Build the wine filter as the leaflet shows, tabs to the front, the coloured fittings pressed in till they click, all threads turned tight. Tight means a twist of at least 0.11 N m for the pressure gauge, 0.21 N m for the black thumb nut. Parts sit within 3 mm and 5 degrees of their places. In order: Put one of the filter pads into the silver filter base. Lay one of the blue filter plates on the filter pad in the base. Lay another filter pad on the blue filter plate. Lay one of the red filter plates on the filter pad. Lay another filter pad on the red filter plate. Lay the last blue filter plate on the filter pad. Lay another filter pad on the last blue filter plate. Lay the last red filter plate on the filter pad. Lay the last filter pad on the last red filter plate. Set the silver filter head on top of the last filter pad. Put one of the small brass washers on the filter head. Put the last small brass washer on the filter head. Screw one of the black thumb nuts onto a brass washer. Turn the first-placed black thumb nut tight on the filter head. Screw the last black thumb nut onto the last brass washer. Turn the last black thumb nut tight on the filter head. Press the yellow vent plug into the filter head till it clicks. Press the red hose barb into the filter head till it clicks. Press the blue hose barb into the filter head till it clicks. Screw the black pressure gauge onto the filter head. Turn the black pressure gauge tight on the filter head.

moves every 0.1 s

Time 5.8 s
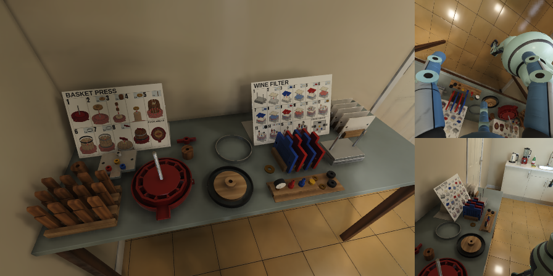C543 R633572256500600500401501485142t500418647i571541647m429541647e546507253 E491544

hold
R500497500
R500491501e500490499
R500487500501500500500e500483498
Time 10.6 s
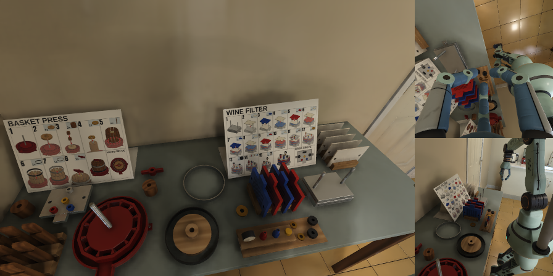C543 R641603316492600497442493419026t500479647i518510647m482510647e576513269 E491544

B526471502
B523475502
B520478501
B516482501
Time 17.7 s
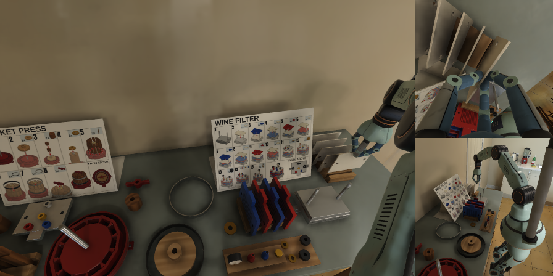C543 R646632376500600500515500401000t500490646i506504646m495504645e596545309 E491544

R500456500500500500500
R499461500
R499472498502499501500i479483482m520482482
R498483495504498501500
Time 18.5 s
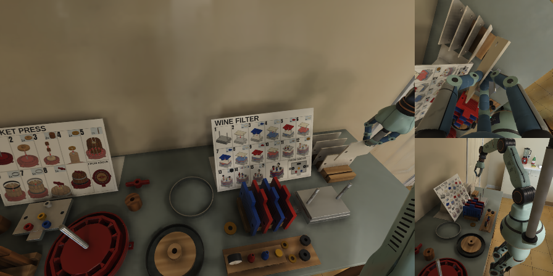C543 R643615371494598519523520405000t500490646i506504646m495504645e591530296 E491544

R486505473523493507500
R485507472524494507500
R483508471523496507500t500522486i480483482
R482509471523497508500
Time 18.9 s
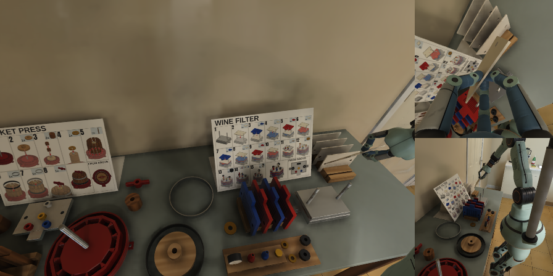C543 R636617360483585550527553420000t500490646i506504646m495504645e587520282 E491544

R480511473524498509500
R479513474525500509500
R478515474527502509500
R477517474529504509500
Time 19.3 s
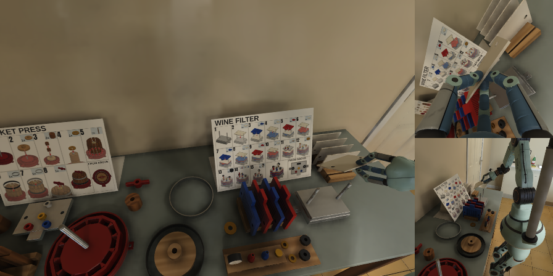C543 R627622348474558577518582445000t500490646i506504646m495504645e592519276 E491544

R477520474529505508500i481482483m519481482
R478521475529506507500
R481520478526507506500
R485519482521507505500
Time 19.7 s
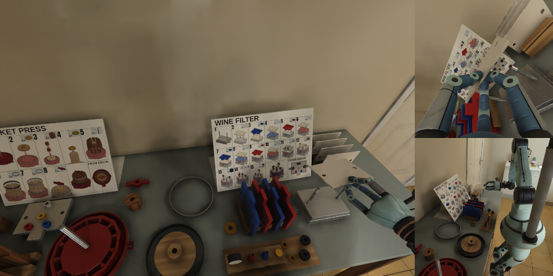C543 R617630338478518596505598482000t500490647i506504646m495504645e612533278 E491544

R488516487515505504500
R492512492510504502500
R496507496506502501500
R498504498
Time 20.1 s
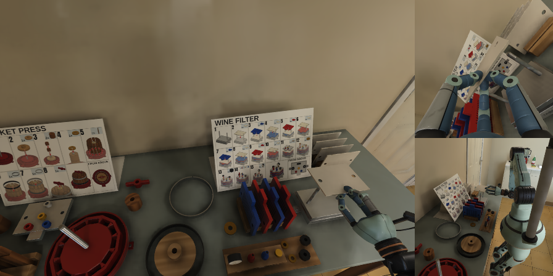C543 R614635333484501599500600499000t500490647i506504646m495504645e623547281 E491544

Ri482483484m518481483
hold
hold
hold
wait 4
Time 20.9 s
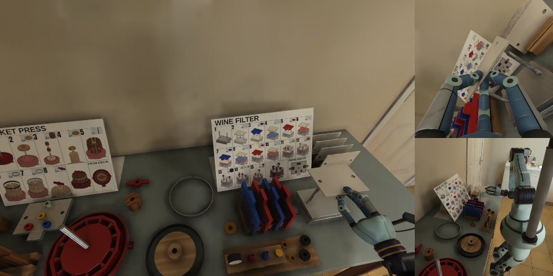C543 R613635333484501599500600499000t500490647i506504646m495504645e624548281 E491544

R500502499501500500500
R500504498
R500505497
R500505497501499500500t500523485i483482484m517481483
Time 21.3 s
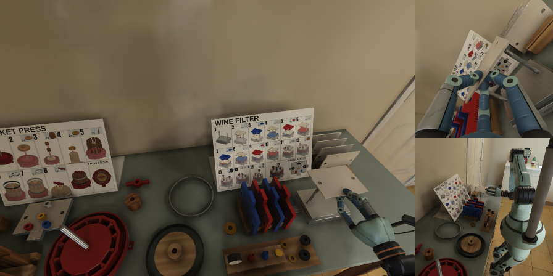C543 R613637332484500599500600500000t500490647i506504646m495504645e625550281 E491544

R500505497
R501505497501500501500
R501505497
R500505497501500500500
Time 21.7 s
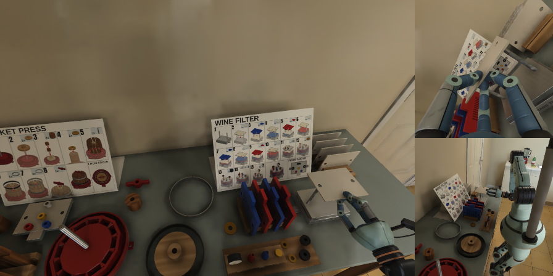C543 R614639331483498599499600502000t500490646i506504646m495504645e628553280 E491544

R500505498i484482485m516480484
R500505499
R500505500
R500505500
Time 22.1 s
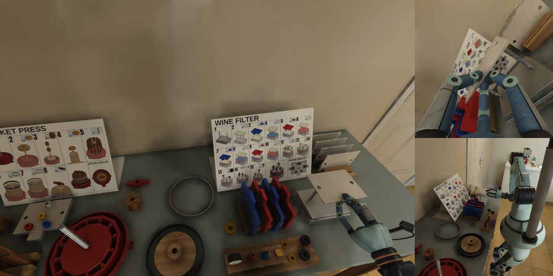C543 R614641331483498599500600502000t500490647i506503646m495504645e629556280 E491544

R500506500
R500506500
R500505501
R500505501
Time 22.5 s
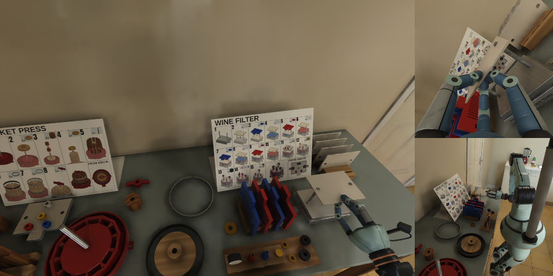C543 R614643331483498599500600502000t500490647i506503646m495504645e630558281 E491544

R500506500
R500506500
R500506500
R500505500t500524485i485482486m515480485
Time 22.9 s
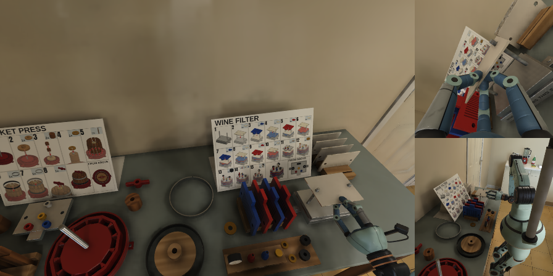C543 R614646331483498599500600502000t500490647i506503646m495503645e632561281 E491544

R500504500
R500503500
R500502500
hold
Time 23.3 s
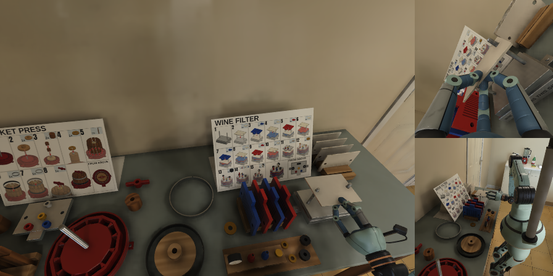C543 R614647331483498599499600502000t500490647i506504646m494503645e632563282 E491544

hold
hold
R500500499500499500500
R499500498
R499501499499499500500
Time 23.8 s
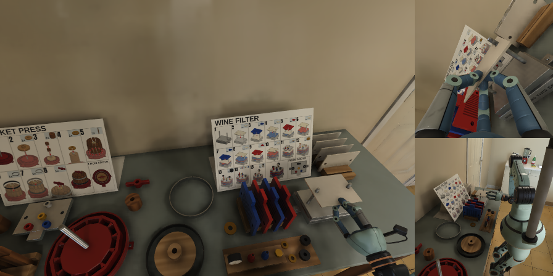C543 R613647330482498598499600502000t500490647i506503646m494503646e632563281 E491544

R500500500t500524484i486482486m515480485
hold
R500500500
hold
R500503500
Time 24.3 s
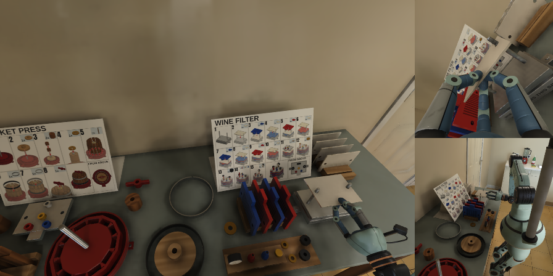C543 R613647330482498598499600501000t500489647i506503646m494503646e632562281 E491544

R500505500498500500500
R500510500495500499500
R500515500493501498500
R500519500492501498500
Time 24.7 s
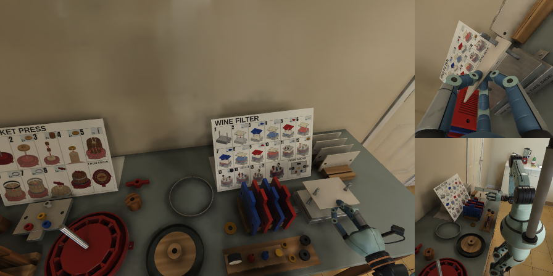C543 R614652330482505598501600495000t500489647i506503646m494503646e633563281 E491544

R500521500491500499500
R500518500492500499500t500525484i487482487m514481485
R500513499495500499500
R500507499497500499500
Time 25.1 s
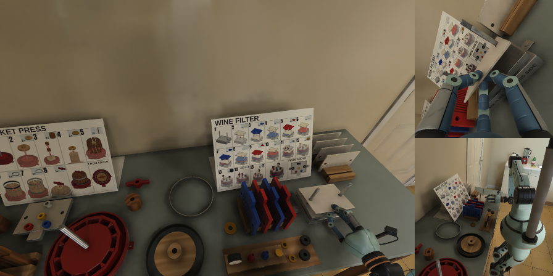C543 R613660330483515597502599485000t500489647i506503646m494503645e633564282 E491544

R500503500
hold
hold
Rt500520488i487487490m513486489
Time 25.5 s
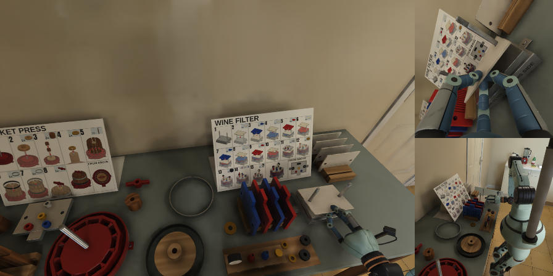C543 R613660330483517597503599484000t500489647i506503646m494503645e633564282 E491544

Rt500508496i496494497m505494496
Rt500499500i501500500m499500500
Rt500497500i503501500m497501500
Rt500496500i504502500m496502500
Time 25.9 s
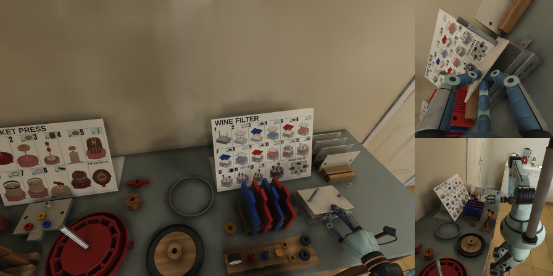C543 R613660330483517597503599484005t500486647i508504646m493504646e633564282 E491544

Rt500494499i508505500m492504500
Ri508504500m492504500
Rt500498500i505503500m495503501
Rt500501500
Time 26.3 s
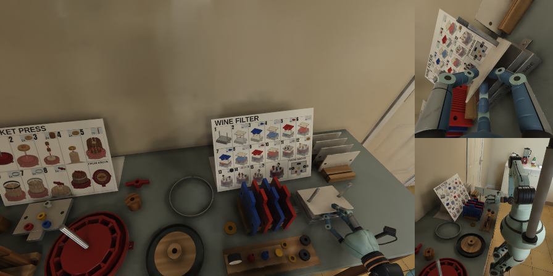C543 R613660330483517597503599484019t500481647i515509646m485508646e633564282 E491544

hold
hold
R500500497
R501499493
R502498488
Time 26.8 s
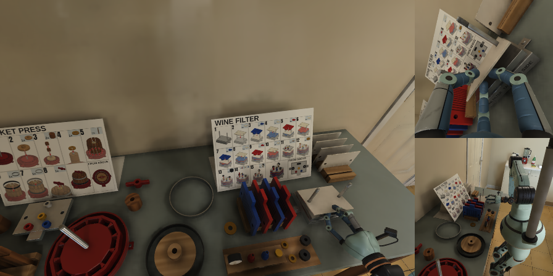C543 R614660329483517597503599484019t500482647i515509646m485509647e633564281 E491544

R503498484t500494500i505503500m495503500
R503494481t500493500i506503500m494504500
R503490480m495503500
R500488484498498499500t500498500
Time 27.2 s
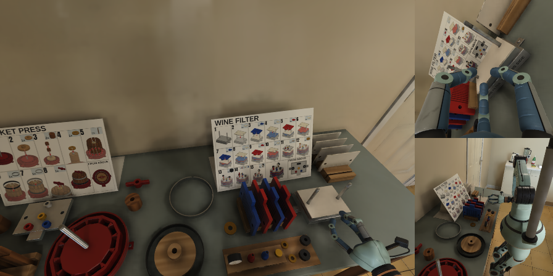C543 R615658321483517597503599484031t500476647i520511646m480512647e636561272 E491544

R496486490497495497500
R489485498494491494500
R483484503492487492500
R476481506489483489500
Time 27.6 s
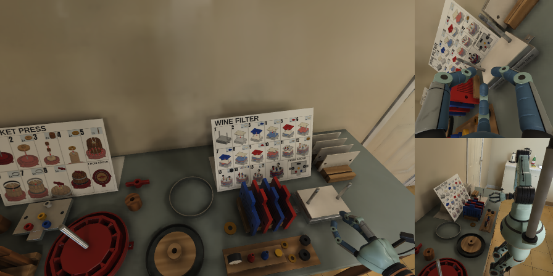C543 R610651319473526593513596476032t500476647i521512646m479512647e628548270 E491544

R472478508487480487500
R469476508486478486500
R468476508486477485500
R467476508486478484500
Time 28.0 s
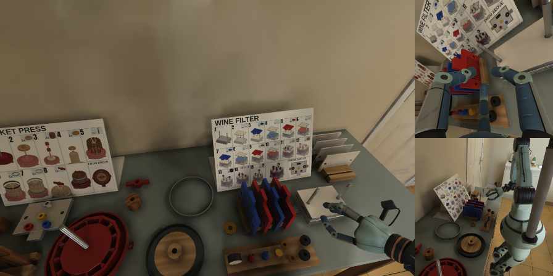C543 R597642322455551573542584466032t500476647i521512646m479512647e603525275 E491544

R466476508486479484500
R464477509487479483500
R463478509487479482500
R462479509488480482500
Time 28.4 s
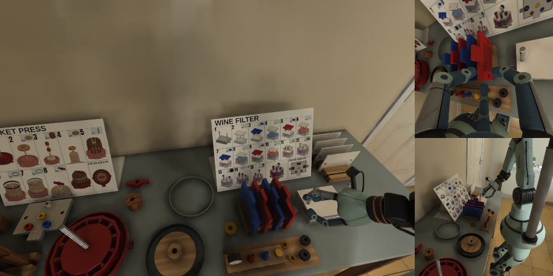C543 R581633325453576545572562469032t500476647i521512646m479512647e572511270 E491544

R462481509490481482500
R463486509491482484500
R464490510491482484500
R464494510491483485500
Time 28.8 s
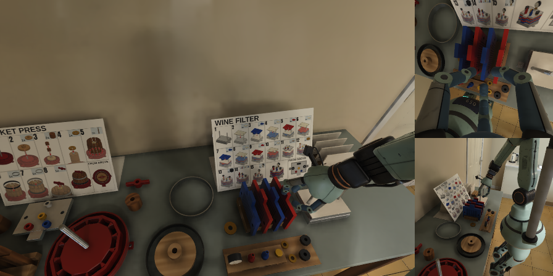C543 R565626329467592521592537485032t500476647i521512646m479512647e557507261 E491544

R464495511492484485500
R464497512493484484500
R465499512495485485500
R469500510496487487500
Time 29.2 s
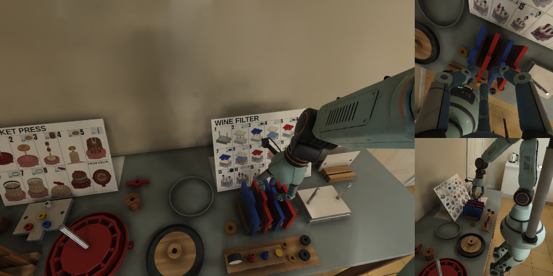C543 R549625333487599505599513506032t500476647i521512646m479512647e553508263 E491544

R476501508497490489500
R484501505498493492500
R490500503499496496500
R495500501499498498500
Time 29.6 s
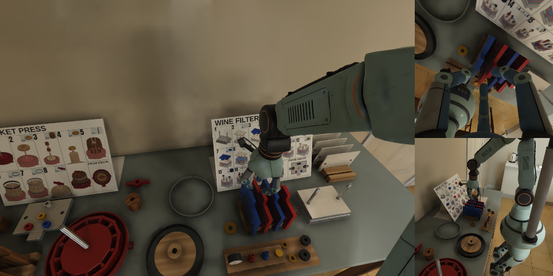C543 R542625336499600501598500517032t500476647i521512646m479512647e551509267 E491544

hold
hold
hold
hold
R500504499
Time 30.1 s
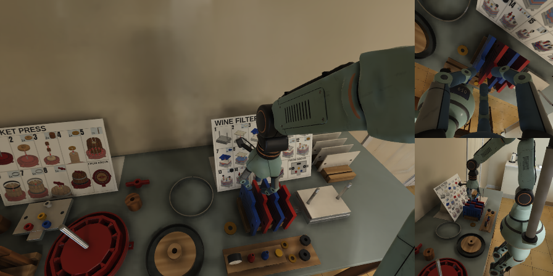C543 R541625336500600500598500518032t500476647i521512646m479512647e551509268 E491544

R499509498
R498515497
R497519496
R498518496500501501500
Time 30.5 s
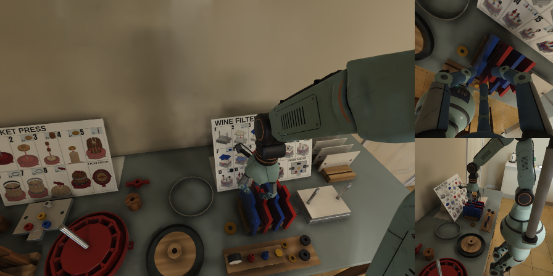C543 R540631335500600500598500518032t500476647i521512646m479512647e550510271 E491544

R499514498
R499513499
R499513500
R500511500
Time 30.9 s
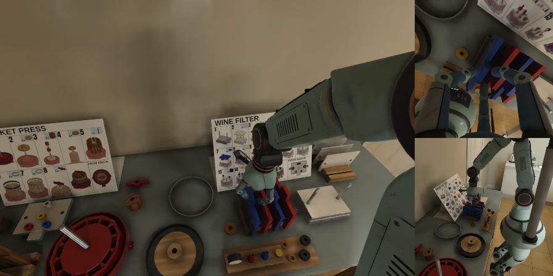C543 R540638334499600500599501517032t500476647i521512646m479512647e550511275 E491544

R500509500
R500506500
hold
hold
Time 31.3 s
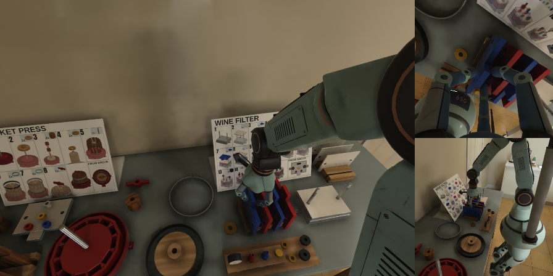C543 R540640334499600500599501517032t500476647i521512646m479512647e549512277 E491544

Rt500506500i495498500m505497500
Rt500505499i497498499m504498499
Rt500512495i484491493m516491492
Rt500505500i496498500m504497500
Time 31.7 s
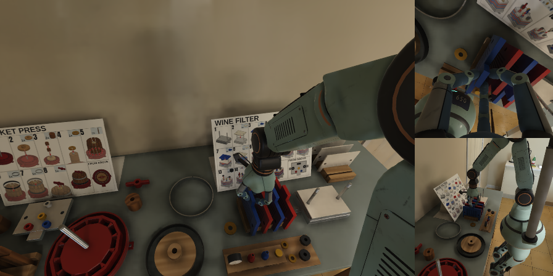C543 R540640334499600500599501517015t500483645i513508644m488508644e549512277 E491544

Rt500497502i502501502
Ri507503503m499500503
Rt500505498i495496498m505496498
Rt500519491i478487487m520488487
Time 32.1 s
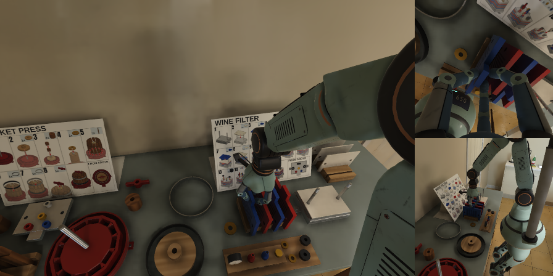C543 R540640334499600500599501517015t500482646i514508645m489507646e549512277 E491544

Rt500529483i466481474m530482474
Rt500529481i471482475m529481473
Rt500530480i476482478m525481475
Rt500529481i475482476m526481474
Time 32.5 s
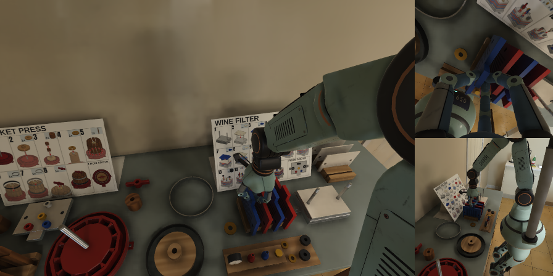C543 R540640334499600500599501517005t500485645i505507642m495507643e549512277 E491544

hold
hold
R500497500t500528482
R500493500
R500487500
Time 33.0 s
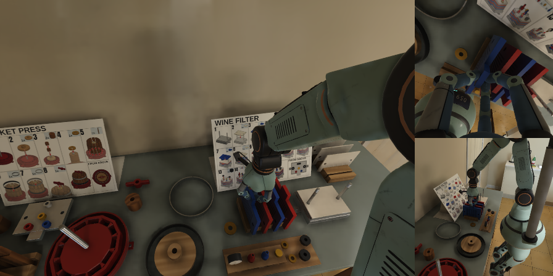C543 R540638334499600500599501517006t500485645i505507642m495507643e549511276 E491544

R500482499
R500477499
R500472500
R500464501
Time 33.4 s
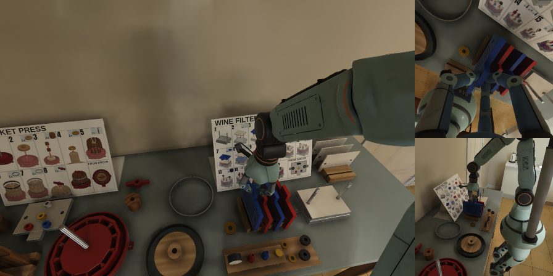C543 R540627334499600500599501517005t500485645i505507642m495507643e551509269 E491544

R500458500
R500452500
R500452500
R501460500499501501500
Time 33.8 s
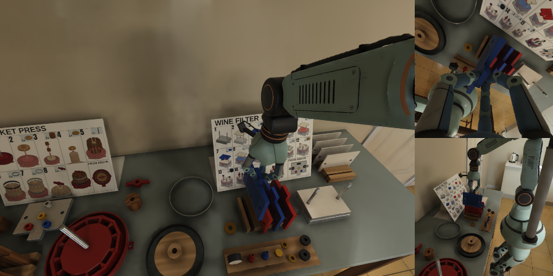C543 R540607334499600501599501517005t500485645i505507642m495507643e552506257 E491544

R503469500499502503500
R508482501499504507500
R513494500498507511500
R519500499498511515500
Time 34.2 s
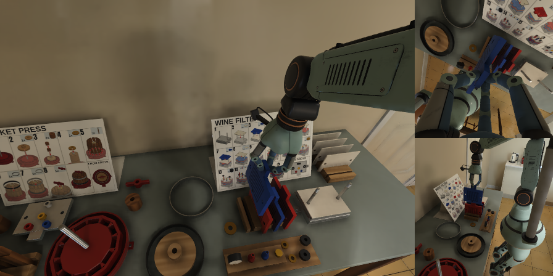C543 R544601334486599499599514509005t500485645i505507642m495507643e553506253 E491544

R523502498499514519500
R527503498501517522500
R529505498502518523500
R531507497503518523500
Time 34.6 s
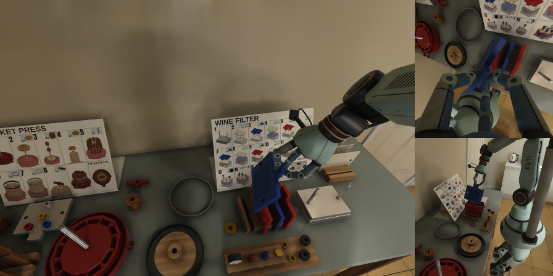C543 R555602333455589508588546485006t500485645i505507642m495507643e554506255 E491544

R532509497505518523500
R533511496507519522500
R535513496508520521500
R536516495509520520500
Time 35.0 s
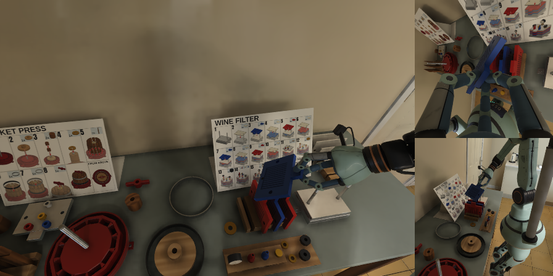C543 R570607332434568533561574470006t500485645i505507642m495507643e561508263 E491544

R537519494511520519500
R537520492512521517500
R537521491513522516500
R537522491514522515500
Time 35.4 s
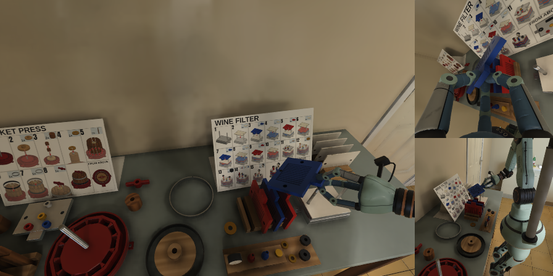C543 R587615329436541565529591471006t500485645i505507642m495507643e581514271 E491544

R537524491515523513500
R538526491515524510500
R537527491515524509500
R535527492514523507500
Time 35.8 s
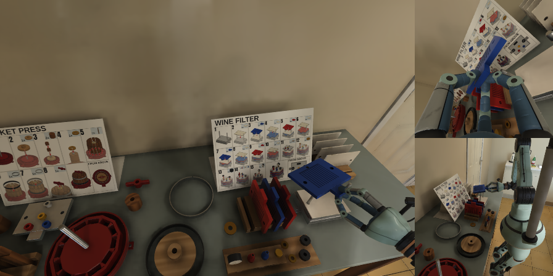C543 R604626326460514590506599487006t500485645i505507642m495507643e609529272 E491544

R532526492512521505500
R524522493509517503500
R517516495507513501500
R509509498504508501500m526481475
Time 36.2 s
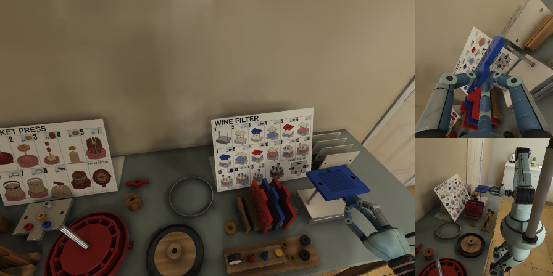C543 R614634324482501598501600499006t500485645i505507642m495507643e626546271 E491544

R504504499
R501501500501501500500
hold
hold
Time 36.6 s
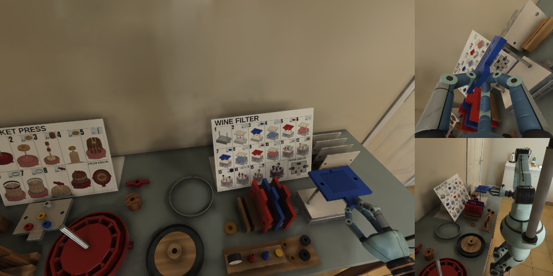C543 R615635323484500599501600500006t500485645i505507642m495507643e628548272 E491544

hold
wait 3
R500501500501500501500
R500503500502500501500
R500504500
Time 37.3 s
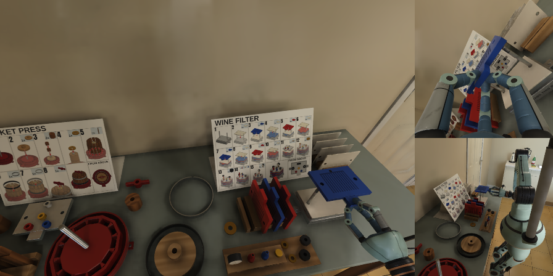C543 R615636323484499599500600501006t500485645i505507642m495507643e629549272 E491544

R500505500502500500500
R499506500503500501500
R499506500503500501500
R500505500
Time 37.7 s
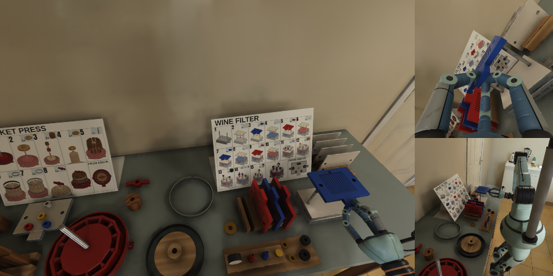C543 R614638323484496599499600504006t500485645i505507642m495507643e631554273 E491544

R500504500501500500500
R500505500
R500505500
R500505500
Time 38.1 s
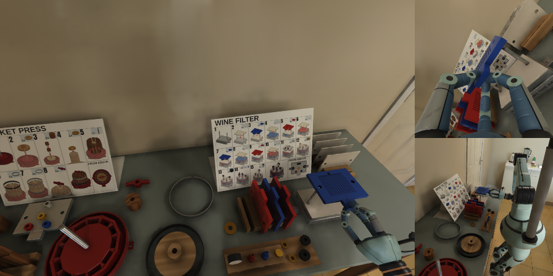C543 R615640323484495599499600505006t500485645i505507642m495507643e633557273 E491544

R500505500
R500506500
R500506500
R500505500
